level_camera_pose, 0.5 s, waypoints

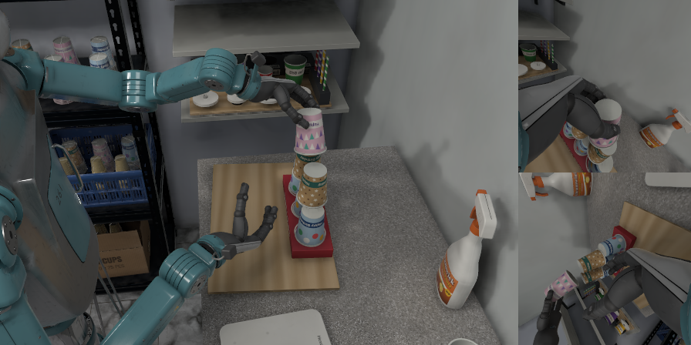R 3 677 666, 32 -40 86, 54 82 19, 88, tips 15 -5 125, 21 98 126, 4 98 126. L 114 574 819, 70 51 -50, -46 -21 -86, 48, tips 15 -15 125, 21 -77 125, 4 -79 126. Base. Camera 1812, 0 67 74, 100 -1 0
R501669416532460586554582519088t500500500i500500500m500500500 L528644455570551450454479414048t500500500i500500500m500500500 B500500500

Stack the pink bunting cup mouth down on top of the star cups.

R501669416532460586554582519087i500499500 L532649454565566464452499412045t500497500m500501500
